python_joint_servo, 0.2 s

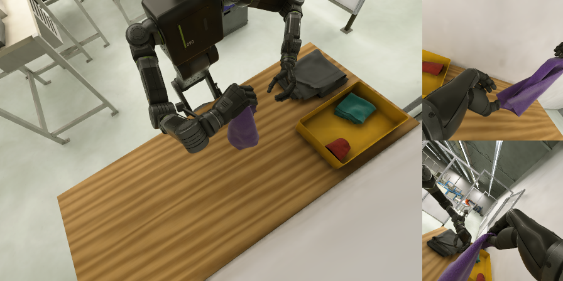R joints 67 18 -18 68 114 -90 -51, 508 -67 1270, -10 73 -67, -9 66 74, 0, tips 15 38 125, 20 50 126, 4 49 125, -12 46 122, -28 49 109. L joints 35 60 -47 117 70 -19 74, 464 113 1087, 6 -95 -30, -100 -7 0, 27, tips 15 -26 124, 21 -68 125, 4 -69 125, -13 -70 122, -27 -72 109. Torso joints 372. Base. Camera 800 -306 1786, -41 12 -91, 54 83 -14
right.servo_j([1.168, 0.308, -0.310, 1.178, 1.995, -1.579, -0.887])
right.gripper.move(0.000)
right.move_thumb(0.015, 0.038, 0.125)
right.move_index(0.020, 0.050, 0.126)
right.move_middle(0.004, 0.049, 0.125)
right.move_ring(-0.012, 0.046, 0.122)
right.move_little(-0.028, 0.049, 0.109)
left.servo_j([0.613, 1.049, -0.812, 2.048, 1.223, -0.325, 1.293])
left.gripper.move(0.027)
left.move_thumb(0.015, -0.026, 0.124)
left.move_index(0.021, -0.068, 0.125)
left.move_middle(0.004, -0.069, 0.125)
left.move_ring(-0.013, -0.070, 0.122)
left.move_little(-0.027, -0.072, 0.109)
torso.move(0.372)
base.move(0.000, 0.000, 0.000)

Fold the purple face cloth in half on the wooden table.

right.move_thumb(0.018, 0.068, 0.112)
right.move_index(0.019, 0.033, 0.119)
right.move_middle(0.005, 0.042, 0.121)
left.servo_j([0.577, 0.916, -0.727, 2.099, 0.911, -0.521, 1.520])
left.gripper.move(0.030)
left.move_thumb(0.015, -0.024, 0.125)
left.move_index(0.021, -0.070, 0.126)
left.move_middle(0.004, -0.069, 0.126)
left.move_little(-0.027, -0.071, 0.109)
